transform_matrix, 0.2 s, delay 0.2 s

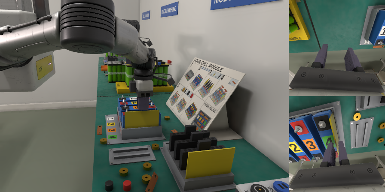R 471 -199 889, 0 0 -100, 5 -100 0, 12. L 460 200 989, 0 0 -100, -20 -98 0, 46. Base. Camera 367 -904 1164, 15 94 -32, 99 -15 2
right matrix: 0.999 0.052 -0.002 0.471 0.052 -0.999 0.003 -0.199 -0.002 -0.003 -1.000 0.889; gripper: 0.012
left matrix: 0.979 -0.202 0.003 0.460 -0.202 -0.979 0.000 0.200 0.003 0.000 -1.000 0.989; gripper: 0.046
base: 0.000 0.000 0.000

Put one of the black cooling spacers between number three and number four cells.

right matrix: 0.999 0.052 -0.001 0.509 0.052 -0.999 0.003 -0.236 -0.001 -0.003 -1.000 0.906; gripper: 0.028
left matrix: 0.979 -0.202 0.003 0.460 -0.202 -0.979 0.000 0.199 0.003 0.000 -1.000 0.989
